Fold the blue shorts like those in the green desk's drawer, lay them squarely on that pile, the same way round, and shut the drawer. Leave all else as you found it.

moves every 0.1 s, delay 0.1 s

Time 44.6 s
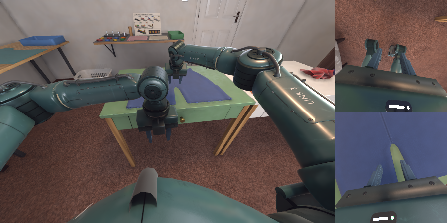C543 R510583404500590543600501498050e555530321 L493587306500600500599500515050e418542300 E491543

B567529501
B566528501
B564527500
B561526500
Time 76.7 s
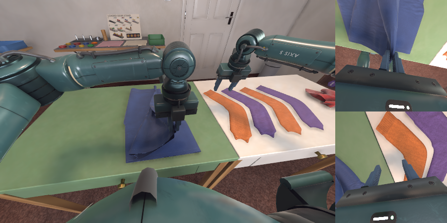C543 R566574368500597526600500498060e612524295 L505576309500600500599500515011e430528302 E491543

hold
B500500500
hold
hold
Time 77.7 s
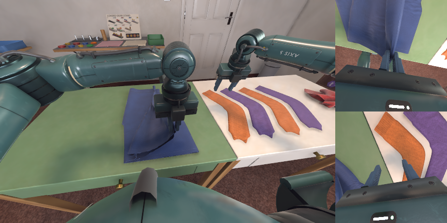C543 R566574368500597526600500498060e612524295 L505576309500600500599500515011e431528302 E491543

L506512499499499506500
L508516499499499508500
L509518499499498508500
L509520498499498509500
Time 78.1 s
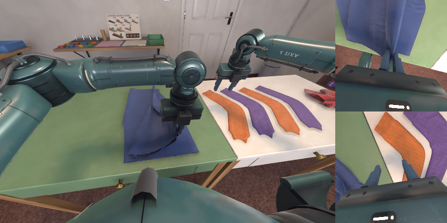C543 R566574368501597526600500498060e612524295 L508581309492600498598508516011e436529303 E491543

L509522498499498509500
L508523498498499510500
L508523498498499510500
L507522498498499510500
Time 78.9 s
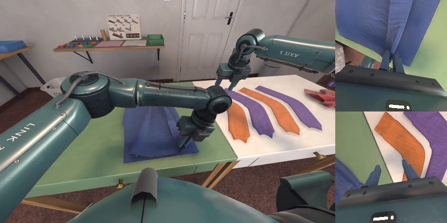C543 R566574368501597526600500498060e612524295 L514599307465594493592535519011e458536303 E491543

L501503500
hold
hold
L501500500500500497506
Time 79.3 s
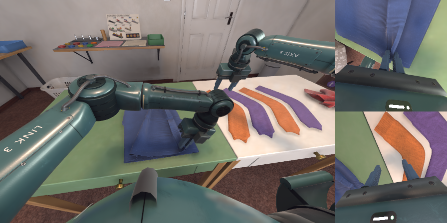C543 R566574368501597526600500498060e612524295 L514600307463593493591538519011e461538302 E491543

L501500500501500494510
L502500500501500493504
L503500500501500494503
L504500501501500494500
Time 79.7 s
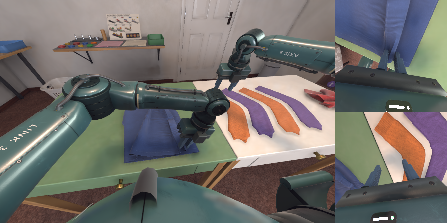C543 R566574368500597526600500498060e612524295 L515600307470595494593530519016e458538303 E491543

L504500501502500493514e491498502
Re500500500 L504500501502499493500e491497501
L505500500501500493508
L505501501501500494500
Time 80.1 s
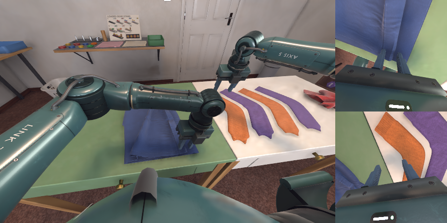C543 R566574368501597526600500498060e612524295 L517601307480598496596521520035e454538304 E491543

L506499501501500494507
L506501501501500494500
L507501501501500494500
L510500502501500494500
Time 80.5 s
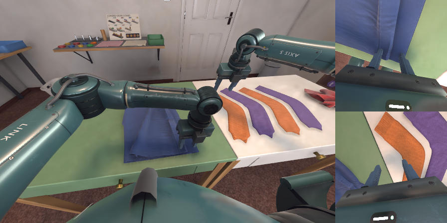C543 R566574368500597526600500498060e612524295 L519600308488599497597512520046e451538304 E491543

L513500502501500495503
L518501503501500496500
L521501503501500496500
L523501503501500495500
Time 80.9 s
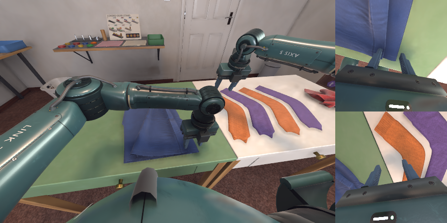C543 R566574368501597526600500498060e612524295 L526601309495600499598505520049e453540304 E491543

L522501503501500495500
L515501502
hold
hold
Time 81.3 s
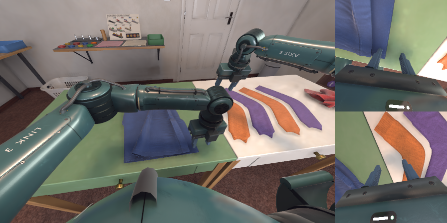C543 R566574368501597526600500498060e612524295 L533601310500600500598500520049e458541303 E491543

hold
L497486499
L493473496
L490467494e489478501
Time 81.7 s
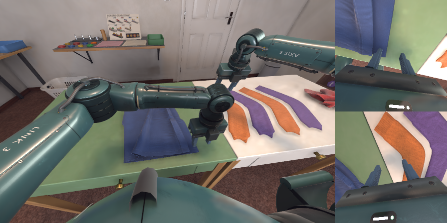C543 R566574368500597526600500498060e612524295 L532597309500600500598500520049e458540303 E491543

L487469494e487479501
L481468492501501501500e482482501
L475469491
L469470489500502500500
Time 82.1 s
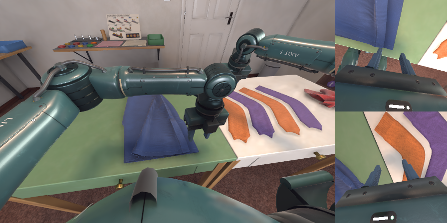C543 R566574368500597526600500498060e612524295 L526584306500600501598500520049e452532303 E491543

L463469487499502500500
L457471486499502500500
L453474486
L450480487500502501500
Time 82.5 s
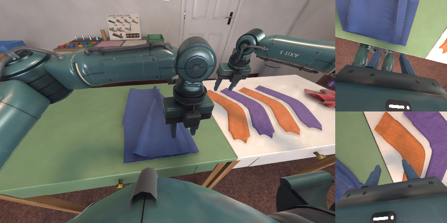C543 R566574368500597526600500498060e612524295 L509571301501600501599499517049e437527303 E491543

L450486489
L450493490
L450498492e451500482
L450501492e450492475
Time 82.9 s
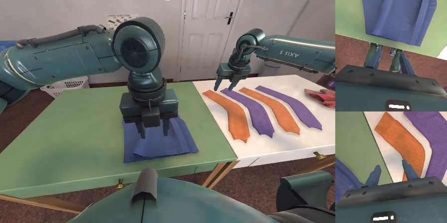C543 R566574368500597526600500498060e612524295 L489566296500600501599499515049e417525299 E491543

L451501492e451493471
L452500493e454502470
L453500493e458507469
L454501493
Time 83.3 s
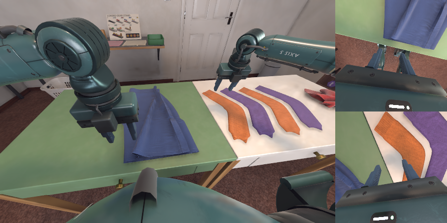C543 R566574368500597526600500498060e612524295 L468566293500600501599499516049e396524287 E491543

L456500493
L458500494
L460500494
L463500494
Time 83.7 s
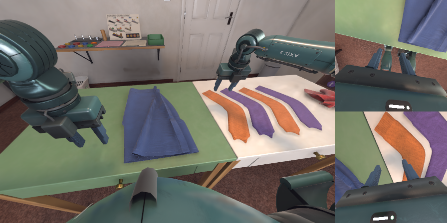C543 R566574368500597526600500498060e612524295 L450566291500600501599499516049e381528272 E491543

L468500495
L480500497
hold
hold
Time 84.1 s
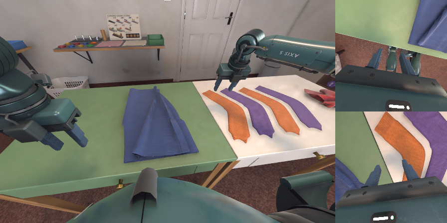C543 R566574368500597526600500498060e612524295 L439566289500600501599500516049e373532259 E491543

hold
R488500493499505500506
R476500485498510501512
R469501480498512501500
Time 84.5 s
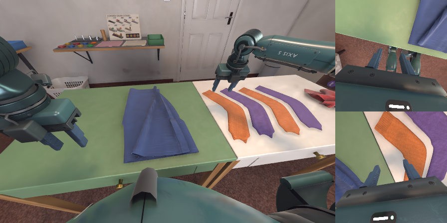C543 R563574366501597525600500493069e611524295 L439566289500600501599500516049e372532259 E491543

R468502479498514501506
R466503478498515502500
R464504476497516502508
R463506475496517502500e481491513 L500500500500501500500
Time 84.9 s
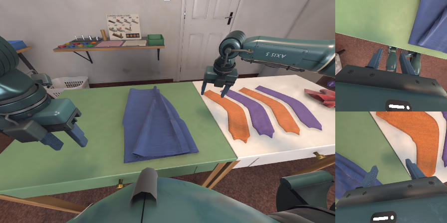C543 R549575357504598521596502473082e607522299 L439566289500600501599500516049e373532259 E491543

R462507475496517502508
R463507475497518502500
R464508475497519502508
R465510475497519502500
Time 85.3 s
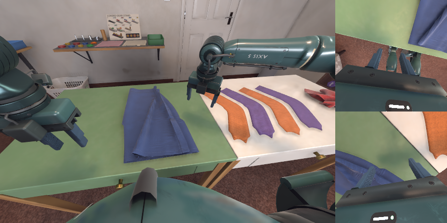C543 R534578347506599515586502449097e598519305 L439566289500600501599500515049e373532259 E491543

R466511476496519502508
R468511476496519502500
R470511477497519502500
R472513478497519503500e479499509
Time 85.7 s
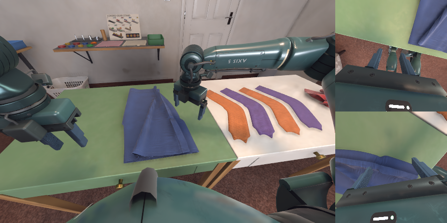C543 R520582336507599508569500428109e588519311 L439566289500600501599500515049e373532259 E491543

R474515480498518504500
R476517482498517503500
R478520483498516503500
R481521484499515503500
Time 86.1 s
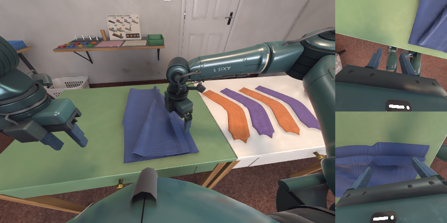C543 R509589328505600503548500412109e580519315 L439566289500600501599500515049e372532259 E491543

R483521485499514503500
R485519488499513503500
R488517490499512503500
R493511494
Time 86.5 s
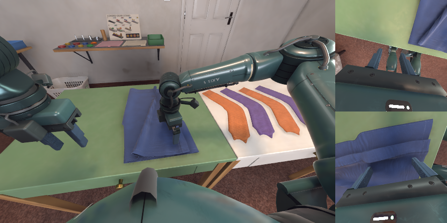C543 R502597322501600500529500404109e574523317 L439566289500600501599500515049e373532259 E491543

hold
R500500500500500500500
hold
R500500500
hold
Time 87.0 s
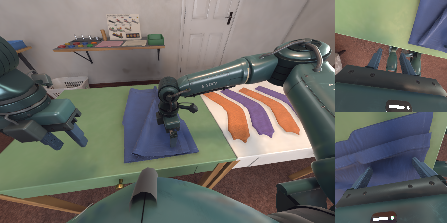C543 R501599321500600500526500403109e573525318 L439566289500600501599500515049e372532259 E491543

hold
R500501500
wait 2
R500501500
hold
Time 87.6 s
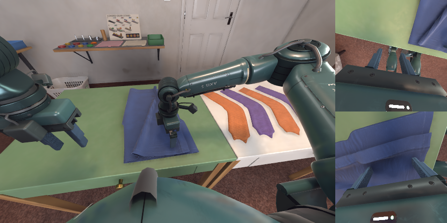C543 R501600321500600500526500403109e573525318 L439566289500600501599500515049e372532259 E491543

hold
R500501500
hold
hold
hold
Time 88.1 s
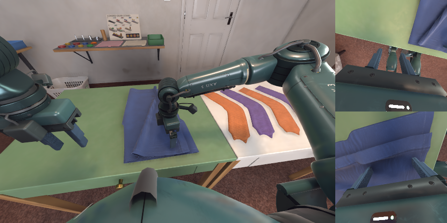C543 R501600321500600500526500403109e573525318 L439566289500600501599500515049e372532259 E491543

R503501500
R505501501500499500500
R506501502500498500500
R505501502
R506501502500499500500
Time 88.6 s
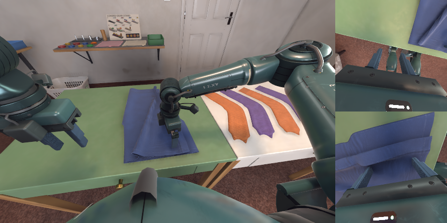C543 R502600322500600500527500404109e575526318 L439566289500600501599500515049e372532259 E491543

R506500502500498500500
R506500501
R505501501500499500500
R506501502500498500500
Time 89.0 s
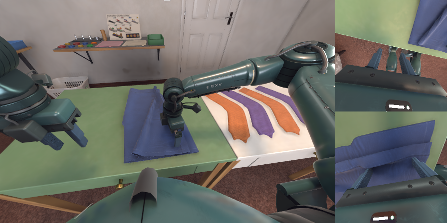C543 R505601322500600500529500404109e577526317 L439566289500600501599500515049e372532259 E491543

R506501502
R506501501500498500500
R505501501
R506501501500499500500
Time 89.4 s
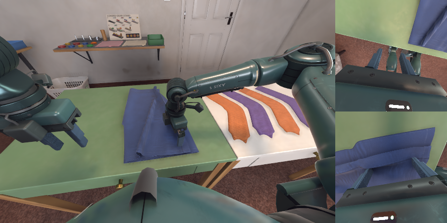C543 R507601323500600500531500405109e579526316 L439566289500600501599500515049e372532259 E491543

R506500501500499500500
R504500501
R501500501
hold
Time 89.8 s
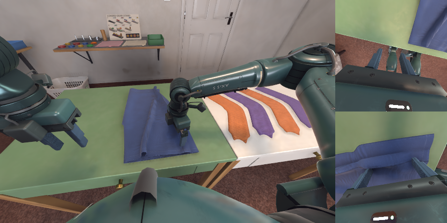C543 R509601323500600500533500406109e581526316 L439566289500600501599500515049e372532259 E491543

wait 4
R500501500
hold
R500502500
hold
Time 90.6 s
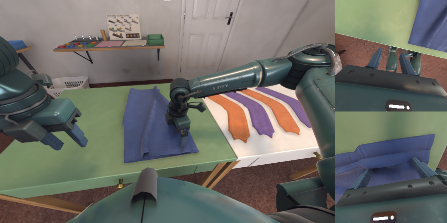C543 R509602324500600500533500406109e581527316 L439566289500600501599500515049e372532259 E491543

R500502500
hold
hold
hold
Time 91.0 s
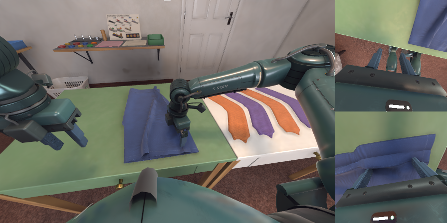C543 R509602324500600500533500406109e581527316 L439566289500600501599500515049e372532259 E491543

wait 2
R502501501500499500500
R505501501500498500500
R506501502
R507501502499498500500
R507501502
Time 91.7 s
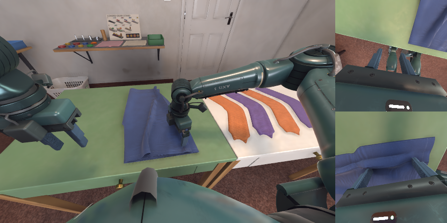C543 R511602324500600500535500406109e583527315 L439566289500600501599500515049e373532259 E491543

R506501501500498499500
R506501501
R507501501500498500500
R507501502
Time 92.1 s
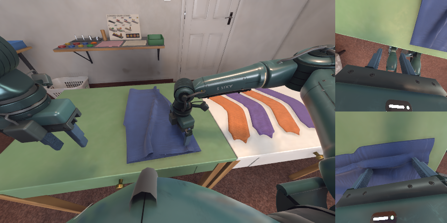C543 R513602325500600500537500407109e585527315 L439566289500600501599500515049e373532259 E491543

R506501501500498500500
R506501501
R506501501500498499500
R504501501
